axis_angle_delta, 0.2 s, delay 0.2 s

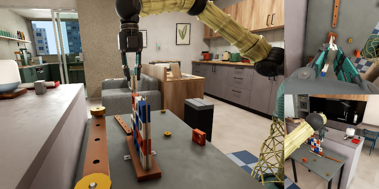R 847 -393 278, 2 5 -100, -93 36 0, 22. Base. Camera 1145 106 350, -55 -80 -24, -82 57 -3

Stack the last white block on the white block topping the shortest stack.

position: 0.0 0.1 -3.3; rotation: -0.94 0.32 0.06 3.4; gripper: 1.3
base: 0.0 0.0 0.0
